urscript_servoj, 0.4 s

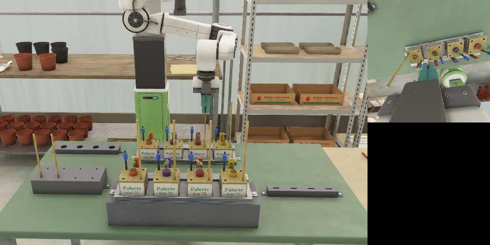R joints -96 79 90 103 -79 -92 -7, 655 299 232, 0 0 -100, 1 -100 0, 5. Torso joints 582. Base. Camera 1903 263 738, -91 -3 -41, -4 100 0
servoj([-1.6688, 1.3747, 1.5742, 1.7936, -1.3751, -1.6099, -0.1301])
rq_move(242)
set_torso([0.582])
set_base([0.000, 0.000, 0.0000])

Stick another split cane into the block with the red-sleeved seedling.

servoj([-1.6685, 1.3636, 1.5832, 1.7883, -1.3632, -1.6028, -0.1264])
rq_move(190)
